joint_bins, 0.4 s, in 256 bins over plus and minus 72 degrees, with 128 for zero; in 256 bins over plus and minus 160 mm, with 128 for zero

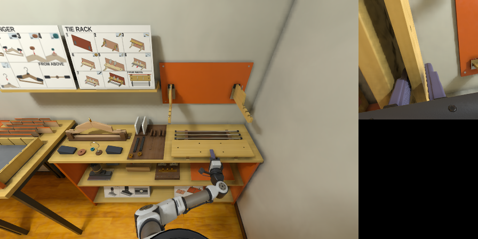R joints -41 38 111 93 58 -68 -11, 798 -198 24, 100 1 0, 0 0 100, 23. Torso joints 684. Base. Head 0 39. Camera 256 0 731, 78 0 -63, 0 -100 0

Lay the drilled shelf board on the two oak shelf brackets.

129 128 127 126 129 129 127 0 128 128 128 128 128 128
